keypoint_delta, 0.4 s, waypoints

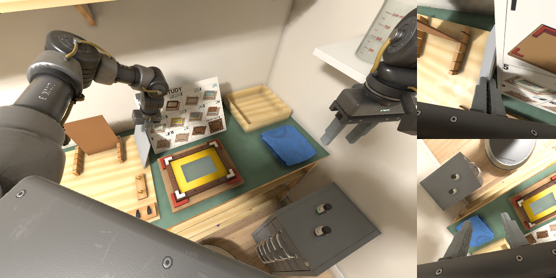R 296 307 243, 0 100 0, -100 0 -8, 50. L -304 611 539, -43 90 8, 83 36 42, 3. Base. Head 20 52. Camera 769, 0 79 62, 100 0 0

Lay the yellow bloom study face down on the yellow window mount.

R500500500501500499501501499 L492490496498499499505502502 B500500500 E500500
